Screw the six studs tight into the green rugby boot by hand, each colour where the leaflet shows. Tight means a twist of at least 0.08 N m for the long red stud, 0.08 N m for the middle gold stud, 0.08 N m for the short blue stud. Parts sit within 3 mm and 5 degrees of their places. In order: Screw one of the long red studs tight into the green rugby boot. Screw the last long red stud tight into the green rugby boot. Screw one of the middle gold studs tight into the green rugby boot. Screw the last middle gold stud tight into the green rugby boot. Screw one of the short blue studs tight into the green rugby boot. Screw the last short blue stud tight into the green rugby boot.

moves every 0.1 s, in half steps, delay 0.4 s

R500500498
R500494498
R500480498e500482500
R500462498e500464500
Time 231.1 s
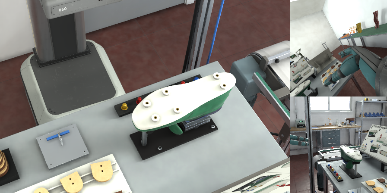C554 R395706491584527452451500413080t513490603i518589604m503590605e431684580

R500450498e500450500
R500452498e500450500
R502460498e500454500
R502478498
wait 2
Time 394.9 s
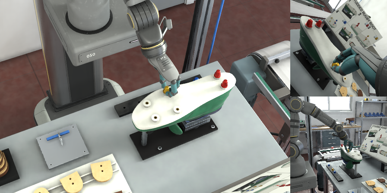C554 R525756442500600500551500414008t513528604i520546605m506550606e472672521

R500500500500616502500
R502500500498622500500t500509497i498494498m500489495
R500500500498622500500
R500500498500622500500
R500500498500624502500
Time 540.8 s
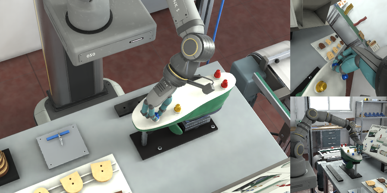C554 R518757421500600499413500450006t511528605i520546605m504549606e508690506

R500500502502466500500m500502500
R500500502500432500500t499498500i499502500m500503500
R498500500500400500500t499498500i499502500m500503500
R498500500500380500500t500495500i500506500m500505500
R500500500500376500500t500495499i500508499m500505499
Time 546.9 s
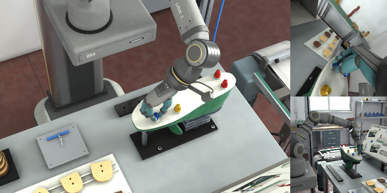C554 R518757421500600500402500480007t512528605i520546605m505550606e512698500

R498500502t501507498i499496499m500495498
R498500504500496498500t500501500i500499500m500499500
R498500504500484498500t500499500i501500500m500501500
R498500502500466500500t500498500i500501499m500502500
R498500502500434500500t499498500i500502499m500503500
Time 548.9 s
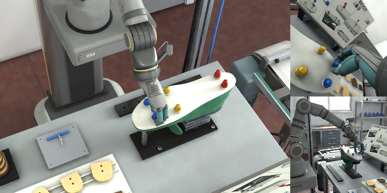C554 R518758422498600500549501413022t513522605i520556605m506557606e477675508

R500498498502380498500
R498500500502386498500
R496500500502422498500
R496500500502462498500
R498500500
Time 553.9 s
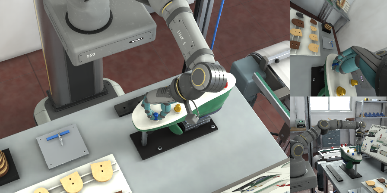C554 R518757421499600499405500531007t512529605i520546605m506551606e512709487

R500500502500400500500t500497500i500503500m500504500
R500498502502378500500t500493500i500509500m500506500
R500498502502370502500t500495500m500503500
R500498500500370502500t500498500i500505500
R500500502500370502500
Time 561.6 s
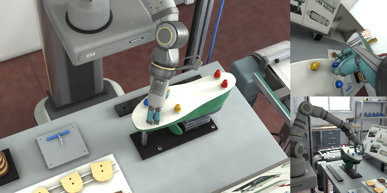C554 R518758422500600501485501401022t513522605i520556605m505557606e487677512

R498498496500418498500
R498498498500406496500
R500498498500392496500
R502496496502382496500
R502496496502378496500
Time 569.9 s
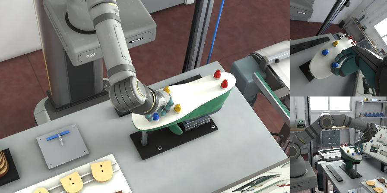C554 R518757422500600500567500574022t513522604i520557605m506557605e479701473

Rt500503500i500498500m500496500
Rt500504500i500497500m500495500
Ri500496500m500495500
Rt500503500i500496500m500495500
Rt500503500i500496500m500495500
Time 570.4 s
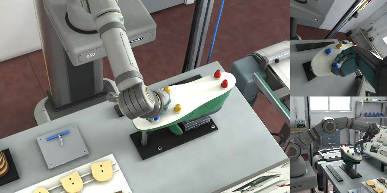C554 R518758422500600501562500579022t513522604i520557605m506557605e479702472

Rt500499500i500496500m500495500
Ri500496500m500500499
Ri500496500m500501499
Ri500496500
Ri500496500
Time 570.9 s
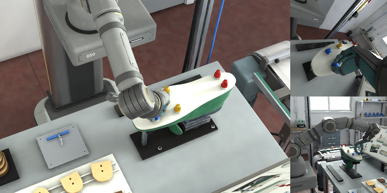C554 R518758422500600501562500579012t513526604i520551605m506550606e479702472

Ri500499500
Rt500505499i499499499m499498499
Rt500506499i499498499
Rt500506499m500497499
R500498498500514500500t500505499i499497499
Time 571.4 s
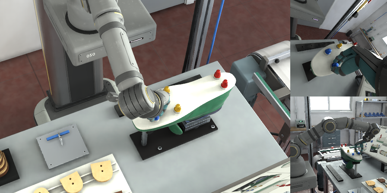C554 R518758422500600501562500579011t513525604i520547605m506550605e479702472

R500498500498554500500t500506498i499496498m500496499
R500498500498596500500t500508498i499495498
R500498500498620500500t500509497m499495498e475410580
R500498500500628500500t501510497i499495498m499494497
R500498500500628500500t502511496
R500498500500628500500
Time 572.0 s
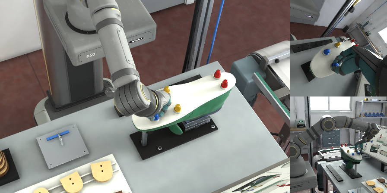C554 R518758422500600500582500558009t513527604i520547605m505550605e476694477

R500500498500628500500t502512497m500493498
R500500500500622500500t501511497m500493497
R498500500498608502500
R498500500498592502500
R500500500500582502500i499495499m500491496
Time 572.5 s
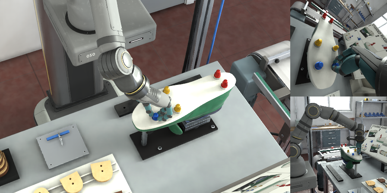C554 R518758422500600501592501460007t513528604i520546604m505550605e474679498

R500500500500578500500
R500500500500576500500
R500502498500576502500e557508522
R500502498500590502500
R500500498500608504500
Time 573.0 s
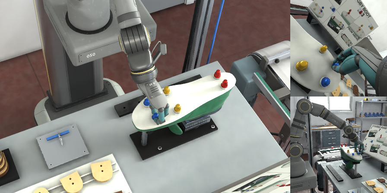C554 R518758422500600501539501408007t512529604i520546605m505552605e478675509

R498500498500622504500t503509497i499495498
R498500498500628506500m499489495
R498498498500630504500
R498498500500630504500
R498498500500628502500
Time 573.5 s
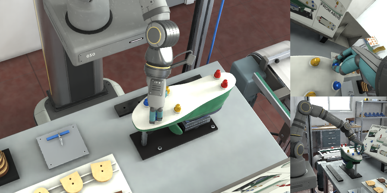C554 R518758422502600501464501407007t512529604i520546605m506551605e495680513

R498500500500626502500
R500500500500594500500
R500500500502550500500
hold
hold
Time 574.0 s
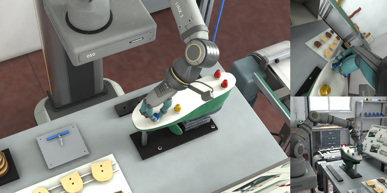C554 R518758421500600500401500483007t513528604i520546605m505550605e513699500

hold
R500500502t500507498i499497499m500494498
R500500502500494500500t500502500i500499500m500499500
R500500502500482500500t500499500i500501500m500501500
R500500502500464500500t500499500i500501500m500502500
R500500502500428500500t500498500i500502500m500503500
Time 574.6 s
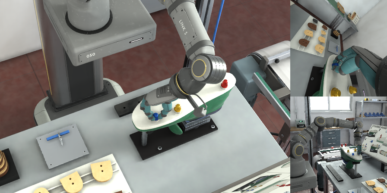C554 R518758421500600501400500506007t514528604i520546605m505550605e513704494

R500498502500396500500t500497500i500502500m500503500
R500498502500376500500t499495500i500507500m500504500
R500498500500368500500t499495500i499509499m500504500
R500500500500366500500t499498500i499508499
R500500500500368500500i499503500
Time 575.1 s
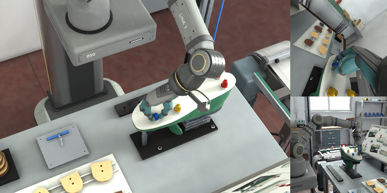C554 R518758422500600500403500477012t514525604i521549606m505552605e511695503

R500502502500374500500t500501500
R500502502500382498500
R500500500500394498500
R500496498498406498500
R498494498498414500500
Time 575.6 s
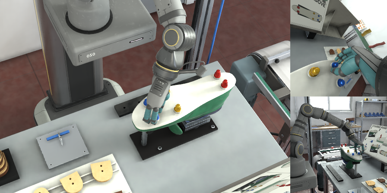C554 R518758422500600501468501405023t513521604i520557605m505557605e492678513

R498496498498416500500
R500496498498410500500
R500496498498404498500
R502496498498394496500
R500498498500382496500
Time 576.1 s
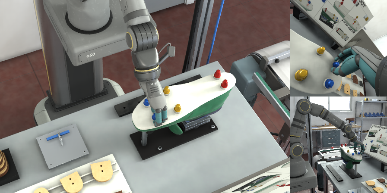C554 R518758422499600502543502410022t513522604i520557605m505557605e477675508

R500500498500372498500
R498500498500368498500
R498500498500368498500
R498500500500370498500
R496502498500370500500
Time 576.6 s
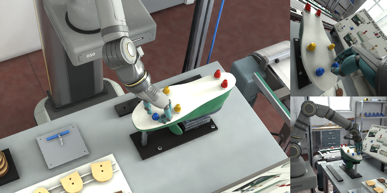C554 R518758422499600501595501469022t513522604i520557605m505557605e474681494

R496502498500370500500
R498502498500398500500
R500500500500442500500
R500500502500480500500
hold
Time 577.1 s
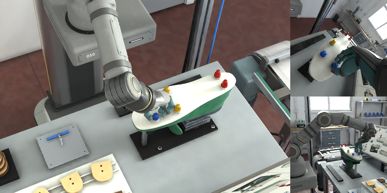C554 R518757422500600500575500566022t513522604i520557605m505557605e478700474

hold
hold
Rt500504500i500496500m500495500
hold
Rt500504500i500495500m501495500
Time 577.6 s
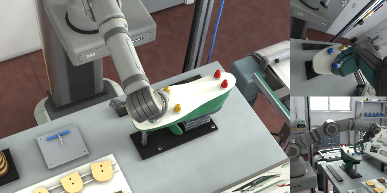C554 R518758422500600500547500588022t513522604i520557605m505557605e481706470

Rt500504500i500495500m501495500
Rt500504500i500495500m500495500
Rt500499500i500495500m500495500
Ri500495500m500500499
Ri500494500
Rt500505499i500498499m500496499
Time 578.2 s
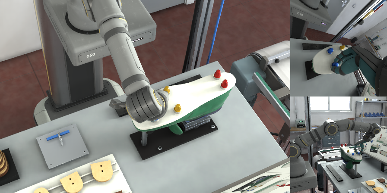C554 R518758422500600500547500588011t513526604i520551605m506550606e481706470

Rt500510498i499496498m499494499
R498500498500528500500t500511497m499493498e493474514
R500500498500570500500t500511497i499495498m499492497
R500500500500606500500t501511497
R500500500500620500500t501512497i499494498m500491496
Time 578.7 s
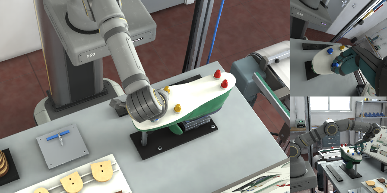C554 R518758422500600500547500588009t513526604i520547606m506549606e481706470

R500500500500624500500t501513496
R498500500500624500500t501515495m499490495
R498500500500624500500
R498500500500624500500t502517494i498494497m499489495
R498500500500622500500t502518494i498493497m499488494
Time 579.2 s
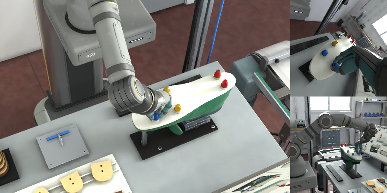C554 R518758422500600500591500542007t513527605i520546605m506549606e475689483

R498500500500620502500t502519493m499487494
R498502500500610502500
R498502500500598500500t502519493i498492497m500486493
R498502500500586498500
R500502502500582498500
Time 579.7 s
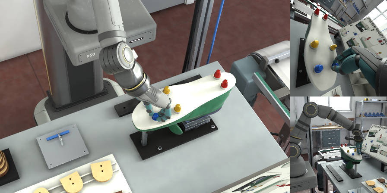C554 R518758422500600500586500448006t513528604i520545605m505549606e474677502

R500502502502584500500e556506528
R500502500502586500500
R500502500500580502500
R500500500498566502500
R500500500500554502500
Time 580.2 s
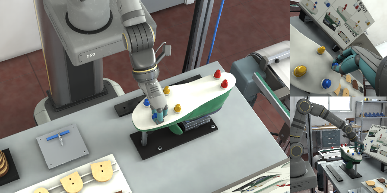C554 R518758422500600500528500404006t512528604i520545605m507550606e482675511

R500500500500548500500t504519492i498493497m497484492
R500500500500546500500
R500500500500546500500
R500500500500546500500
R500500500502546500500t506520493i498494498
